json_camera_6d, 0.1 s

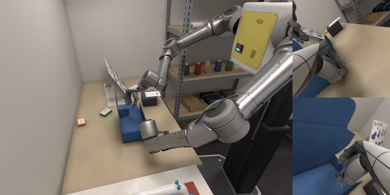R -96 43 1023, -12 90 41, -79 -34 51, 27, tips 15 29 135, 25 72 136, 6 72 135, -11 72 131. L 17 231 935, 0 78 62, 9 62 -78, 5, tips 19 -51 131, 26 -55 136, 4 -89 137, -13 -66 132. Base. Camera 700, 0 -86 -51
{"right": {"position": [-0.096, 0.043, 1.023], "rotation": [-0.605, 0.263, -0.752, -0.787, -0.342, 0.514], "gripper": 0.027, "thumb": [0.015, 0.029, 0.135], "index": [0.025, 0.072, 0.136], "middle": [0.006, 0.072, 0.135], "ring": [-0.011, 0.072, 0.131]}, "left": {"position": [0.017, 0.231, 0.935], "rotation": [0.996, -0.057, 0.071, 0.091, 0.621, -0.779], "gripper": 0.005, "thumb": [0.019, -0.051, 0.131], "index": [0.026, -0.055, 0.136], "middle": [0.004, -0.089, 0.137], "ring": [-0.013, -0.066, 0.132]}, "base": [0.000, 0.000, 0.000]}

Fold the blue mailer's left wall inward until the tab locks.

{"right": {"position": [-0.095, 0.045, 1.015], "rotation": [-0.464, 0.313, -0.829, -0.877, -0.293, 0.381], "gripper": 0.027, "thumb": [0.015, 0.029, 0.135], "index": [0.025, 0.072, 0.136], "middle": [0.006, 0.072, 0.135], "ring": [-0.011, 0.072, 0.131]}, "left": {"position": [0.016, 0.231, 0.935], "rotation": [0.996, -0.054, 0.073, 0.090, 0.623, -0.777], "gripper": 0.000, "thumb": [0.025, -0.079, 0.113], "index": [0.018, -0.027, 0.120], "middle": [0.006, -0.090, 0.137], "ring": [-0.012, -0.052, 0.125]}, "base": [0.000, 0.000, 0.000]}
